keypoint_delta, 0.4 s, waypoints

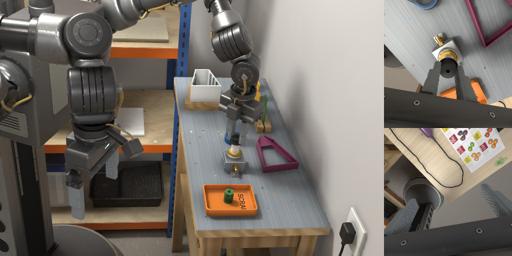R -129 634 733, 0 100 0, -35 0 -94, 110. L 180 822 1207, 0 100 0, 79 0 -62, 25. Base. Camera 926, 4 55 83, 100 -7 0

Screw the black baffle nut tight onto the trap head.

R500500500 L500499500491501504508501495 B500500500
